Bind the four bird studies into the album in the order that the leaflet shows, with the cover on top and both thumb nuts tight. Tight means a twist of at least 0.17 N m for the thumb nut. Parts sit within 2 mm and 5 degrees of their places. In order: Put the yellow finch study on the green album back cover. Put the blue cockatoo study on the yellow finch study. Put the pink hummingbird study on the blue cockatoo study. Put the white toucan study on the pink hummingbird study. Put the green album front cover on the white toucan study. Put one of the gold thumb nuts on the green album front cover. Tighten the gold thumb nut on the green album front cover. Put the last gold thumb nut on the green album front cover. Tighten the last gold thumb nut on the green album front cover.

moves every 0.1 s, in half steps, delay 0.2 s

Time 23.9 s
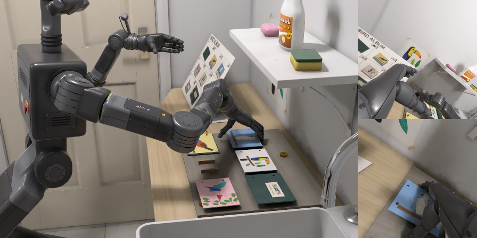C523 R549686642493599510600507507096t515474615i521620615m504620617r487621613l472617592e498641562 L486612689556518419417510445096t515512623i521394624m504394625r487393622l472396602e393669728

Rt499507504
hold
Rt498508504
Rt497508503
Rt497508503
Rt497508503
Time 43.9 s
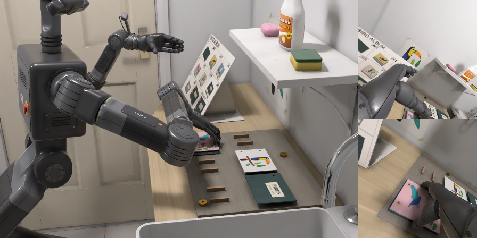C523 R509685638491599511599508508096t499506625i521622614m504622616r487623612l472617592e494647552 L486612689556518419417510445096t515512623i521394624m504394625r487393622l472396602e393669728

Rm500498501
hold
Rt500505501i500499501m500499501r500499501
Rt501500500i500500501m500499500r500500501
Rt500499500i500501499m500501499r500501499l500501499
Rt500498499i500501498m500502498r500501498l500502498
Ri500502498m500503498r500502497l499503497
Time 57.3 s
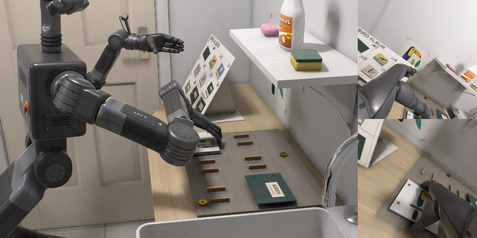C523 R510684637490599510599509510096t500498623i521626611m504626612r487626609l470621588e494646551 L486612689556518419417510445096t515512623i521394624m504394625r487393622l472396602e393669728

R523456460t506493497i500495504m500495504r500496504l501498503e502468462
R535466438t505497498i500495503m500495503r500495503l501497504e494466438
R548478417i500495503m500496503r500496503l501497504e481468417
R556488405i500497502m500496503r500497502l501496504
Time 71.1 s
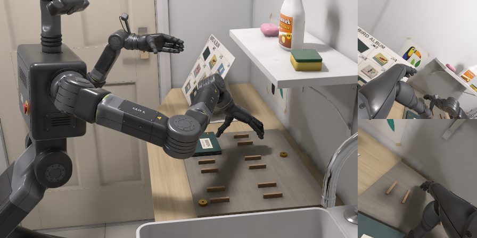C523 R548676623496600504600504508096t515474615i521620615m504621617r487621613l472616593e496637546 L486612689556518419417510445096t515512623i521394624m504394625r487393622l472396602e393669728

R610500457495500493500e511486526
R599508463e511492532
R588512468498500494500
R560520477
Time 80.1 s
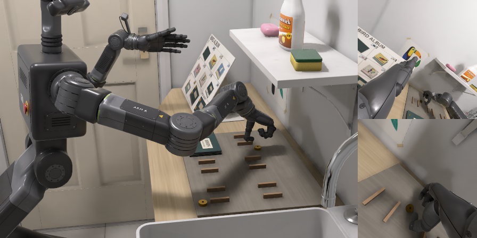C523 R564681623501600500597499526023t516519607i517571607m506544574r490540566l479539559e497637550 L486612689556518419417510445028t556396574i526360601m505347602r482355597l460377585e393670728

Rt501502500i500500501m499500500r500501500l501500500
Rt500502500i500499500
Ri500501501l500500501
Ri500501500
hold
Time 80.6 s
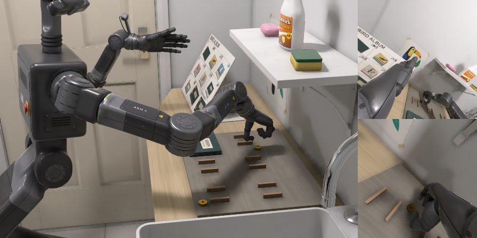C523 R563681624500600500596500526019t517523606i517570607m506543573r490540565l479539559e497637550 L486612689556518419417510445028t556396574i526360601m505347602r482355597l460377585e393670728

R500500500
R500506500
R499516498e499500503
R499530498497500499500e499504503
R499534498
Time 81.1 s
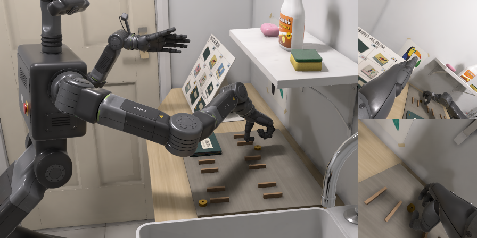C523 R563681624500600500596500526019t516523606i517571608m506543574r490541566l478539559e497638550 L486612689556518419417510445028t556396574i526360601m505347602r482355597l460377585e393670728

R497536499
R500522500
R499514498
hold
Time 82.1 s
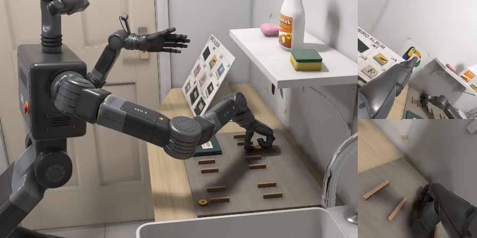C523 R563690623500600499596500526019t516523606i517571607m506543574r490541566l478539559e496640550 L486612689556518419417510445028t556396574i526360601m505347602r483355597l460377585e393669728

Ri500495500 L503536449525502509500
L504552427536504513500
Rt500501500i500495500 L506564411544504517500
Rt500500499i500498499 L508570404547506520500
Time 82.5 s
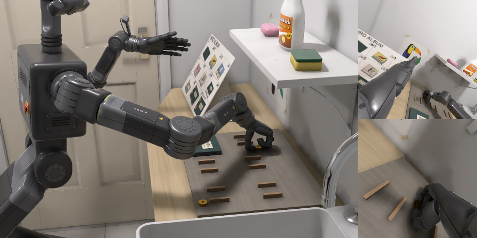C523 R563690623500600499596500526012t517528606i517566608m506543574r490541566l478539559e496640550 L486617684555528421416512446028t556396574i526360601m505347602r483355597l460377585e394669728

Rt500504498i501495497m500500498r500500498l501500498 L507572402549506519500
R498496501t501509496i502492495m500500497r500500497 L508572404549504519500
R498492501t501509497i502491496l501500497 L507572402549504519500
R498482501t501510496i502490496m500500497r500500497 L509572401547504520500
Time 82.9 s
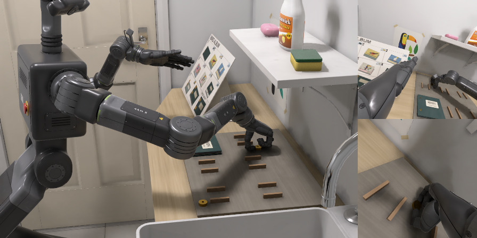C523 R563690623500600499596500526010t517528606i518563607m506543573r490541566l478539559e496640550 L488632665547557433413517454028t556396574i526360601m505347602r483355597l460377585e405667725

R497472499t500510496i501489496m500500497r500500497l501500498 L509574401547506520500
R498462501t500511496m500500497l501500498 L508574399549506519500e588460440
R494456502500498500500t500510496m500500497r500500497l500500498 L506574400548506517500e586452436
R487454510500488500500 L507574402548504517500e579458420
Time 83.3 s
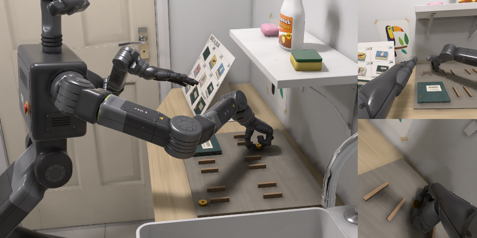C523 R563688623500600499596500526009t518529606i518563608m506543569r490540562l479539556e496639550 L490648646536582455409519463028t556396574i526360601m505347602r483355597l460377585e422664714

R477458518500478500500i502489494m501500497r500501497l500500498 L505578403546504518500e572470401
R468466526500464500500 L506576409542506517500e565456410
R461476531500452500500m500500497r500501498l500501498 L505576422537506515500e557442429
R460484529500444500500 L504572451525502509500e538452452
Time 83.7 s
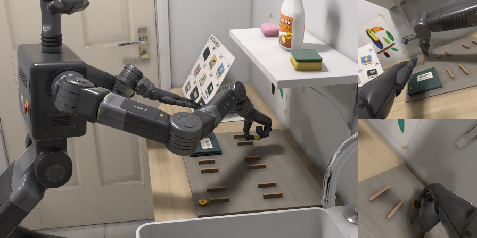C523 R561680625500600499594500533009t518530606i518563608m506543566r490540559l479540554e497636549 L491665627523596484406518472028t556396574i526360601m505347602r483355597l460377585e438656698

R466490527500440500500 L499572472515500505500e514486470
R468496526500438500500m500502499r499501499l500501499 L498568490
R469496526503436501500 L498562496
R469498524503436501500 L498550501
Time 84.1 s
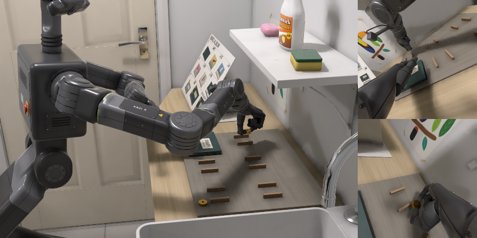C523 R554677630500600499576500565009t518530606i518563608m506543563r490541557l478540552e497635547 L492680616516599503404516477028t556396574i526360601m505347602r483355597l460377585e446648687

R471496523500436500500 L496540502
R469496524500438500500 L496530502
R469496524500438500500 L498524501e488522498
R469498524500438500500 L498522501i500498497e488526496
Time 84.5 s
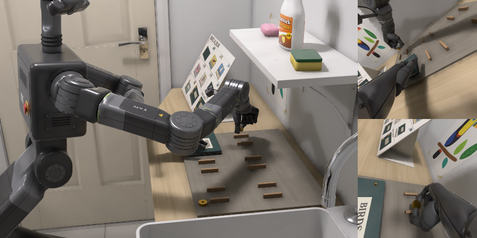C523 R549677635500600500540500592009t518530606i518563608m506545563r490542556l478541551e497635549 L492692616515599504404516478028t556396574i526360601m505347602r483355597l460377585e444653686

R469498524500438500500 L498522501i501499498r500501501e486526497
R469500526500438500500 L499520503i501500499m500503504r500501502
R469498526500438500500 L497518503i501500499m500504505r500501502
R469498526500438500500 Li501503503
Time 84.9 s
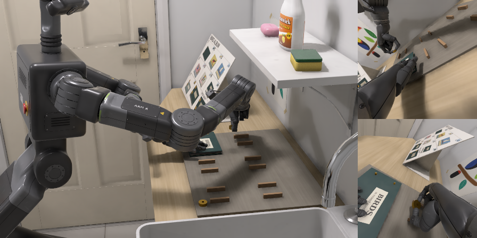C523 R542676640500600500498500600009t518530606i518563608m506545563r490542556l478541551e499636556 L492694615519598504404519478032t556396574i526356596m504343598r482354596l460377585e442656686

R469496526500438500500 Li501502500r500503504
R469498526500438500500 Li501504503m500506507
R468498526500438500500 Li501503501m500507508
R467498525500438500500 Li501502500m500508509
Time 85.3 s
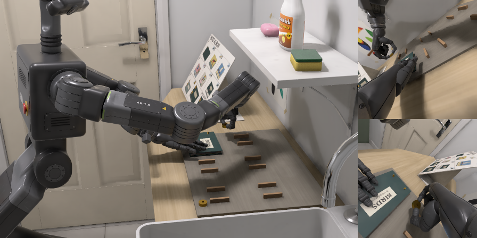C523 R536676645500600500456500590009t518530606i518563608m506545563r490542556l478541551e500635568 L492695615520598504405521478033t556396574i526354595m504343597r482353595l460377585e441657686

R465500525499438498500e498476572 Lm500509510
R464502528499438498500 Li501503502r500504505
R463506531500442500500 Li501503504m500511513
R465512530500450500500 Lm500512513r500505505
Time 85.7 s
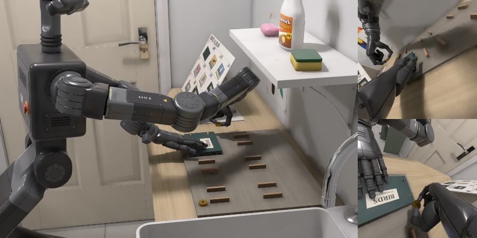C523 R530677650500600500422500563009t518530606i518563608m506545563r490542556l478541551e500632582 L492695616520598505405521478032t556396574i527355592m504343596r482352594l460377585e442657685

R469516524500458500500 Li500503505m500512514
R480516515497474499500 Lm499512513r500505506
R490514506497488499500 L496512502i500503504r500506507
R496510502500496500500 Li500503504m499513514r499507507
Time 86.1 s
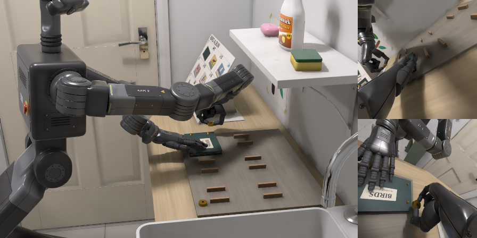C523 R524679655500600501406499534009t518530606i518563608m506545563r490542556l478541551e496630596 L492695616520598505405521478031t556396574i528356594m505343598r483353595l460377585e442657685

R496506502500498500500 Li500503505m499514514
Li500503505m500514514r500506507
Lm500514514r500507507
Lm500514514r500506507
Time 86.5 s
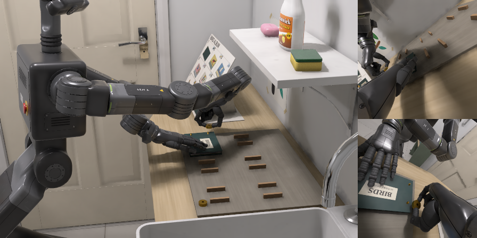C523 R522682656500600500403500525009t518530606i518563608m506545563r490542556l478541551e495631599 L493695616521598505405521478031t556396574i527357596m504344599r482355597l460377585e442657685

L494516502497500514500m500514514r500506506
Li500502503m500515514
hold
Li500502502m500515515
Li499505505r500505505
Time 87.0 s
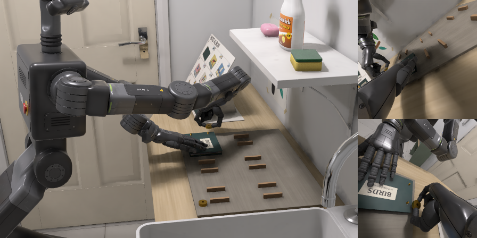C523 R522682657500600500403500525009t518530606i518563608m506545563r490542556l478541551e495631600 L493694616521598505405521478030t556396574i527357597m504345600r482356598l460377585e442657685

Li499506506m500515515
R499498498 Li500501501
R498498494t499510496i503488494r500501499 Li500500499r501504504
R497498488 Li500500499
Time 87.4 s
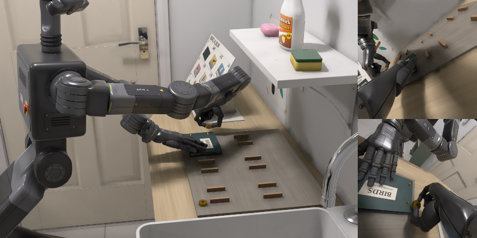C523 R522682657500600500403500525009t518530606i518563608m506545563r490542556l478541551e495631600 L493694616521598505405522478029t556396574i527358599m504347602r482357599l460377585e442657686

R495498483 Li500500499m501514513
R493500479 Li500501499
R494504481 Li500501498r501503504
R495504487 Lm501515514
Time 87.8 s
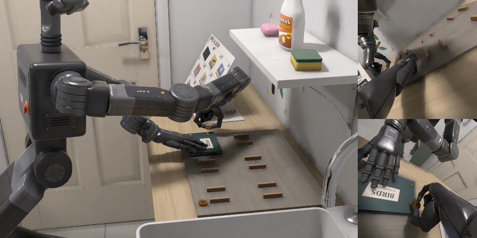C523 R521682655500600500403500525010t517530607i519563608m506545563r490543556l478541551e496632596 L493694616521598505405522478029t556396574i527358599m504346602r482357599l460377585e442657686

R495502493 Li500501498r501503504
R498502496 Li500501499
R500502500 Li500499498m500516515r500503503
R498504501 Li499500500m500517515r500504504
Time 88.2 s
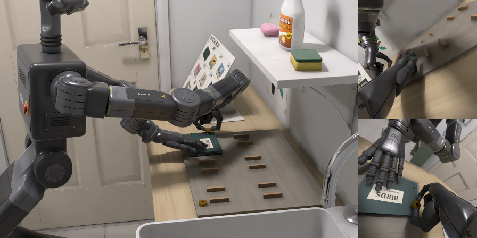C523 R521683652500600500403500525010t517530607i520563608m506545563r490543556l478541551e497634591 L493695616521598505405522478030t556396574i527358596m505345601r483355598l460377585e442657685

R498506501 Li500500502
R498506501 Lr500503504
R498504501 Li500500501m500517516
R498504501 Li500501503m500518516r500503503
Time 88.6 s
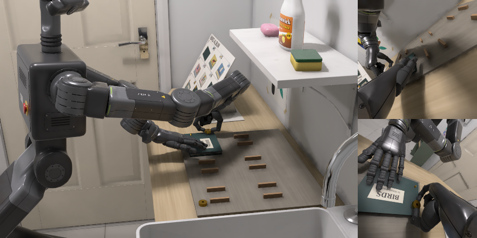C523 R521684652500600500403500525010t517530607i520563608m506545563r490543556l478541551e497634592 L493695616521598505405521478030t556396574i527357596m505345600r483355598l460377585e442657685

R500504500 Li500501501r500503503
Li500501502m500518517
Li500500501m500518517
Li500501501m500519517r500503503
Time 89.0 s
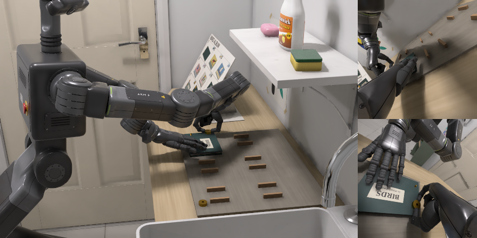C523 R521685652500600500403500525010t517530607i520563608m506545563r490543556l478541551e497635592 L493695616521598505405521478030t556396574i527357597m505346600r483355598l460377585e442657685

Rt502510495i500488494 Li500501501m500519518
Li501500500
Rt502513494i501486492 Li500501501m500520518
R500502500500506500500t502520490i504481488
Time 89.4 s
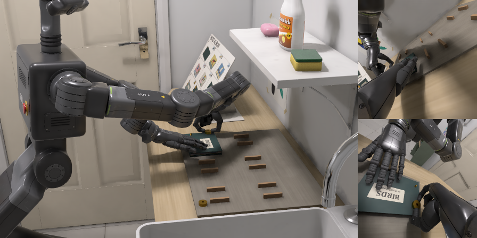C523 R521685652500600500403500525010t518530607i518563608m506545563r490543556l478541551e497635592 L493695616521598505405521478030t556396574i527356596m504345600r482355597l460377585e442657685

R500502500500516500500t502522488i505479486
R502502499500542500500t502523488i505478486 Lr500503503
R502502499500572500500e511526411 Lm500521518
R503502497500600500500
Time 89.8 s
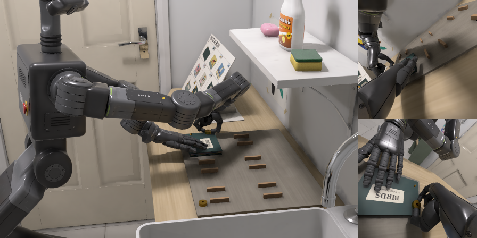C523 R521685652500600500404500530009t518530606i518563608m506545563r490543556l478541551e497635591 L493694616521598505405522478030t556396574i527356596m504346601r482355598l460377585e442657685

R503502497500614500500
R502500495500616500500 Li500501501m500521518
R500500496502614499500
R498500496502606499500 Lm500521518
